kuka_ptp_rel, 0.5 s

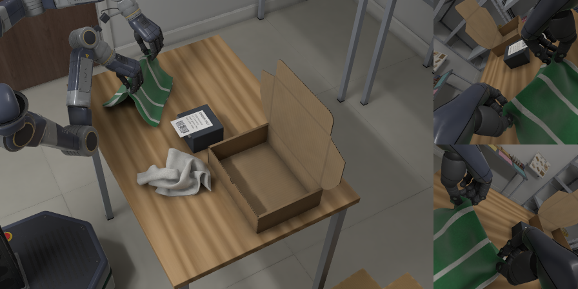R joints -30 44 -21 88 -25 -114 56, 486 36 127, 2 -4 -100, 92 -38 3, 0, tips 19 36 124, 25 52 126, 4 51 125, -12 47 122, -28 49 109. L joints 40 76 -76 68 95 -67 -41, 597 155 127, 2 -2 -100, -46 89 -3, 1, tips 17 -45 122, 20 -66 124, 3 -55 128, -13 -56 122, -27 -58 109. Torso joints 561. Base. Camera 77 -1299 1380, 32 58 -75, 88 -47 0

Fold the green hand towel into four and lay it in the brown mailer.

R: PTP_REL {A1 12.93, A2 0.13, A3 3.33, A4 16.47, A5 9.89, A6 -0.96, A7 -25.34}
R: SET_index({index_x -1.0, index_y -1.5, index_z -0.1})
L: PTP_REL {A1 0.09, A2 7.51, A3 -2.25, A4 18.08, A5 -12.51, A6 5.04, A7 37.68}
L: GRIP(0.0)
L: SET_ring({ring_x 0.0, ring_y 0.9, ring_z 0.0})
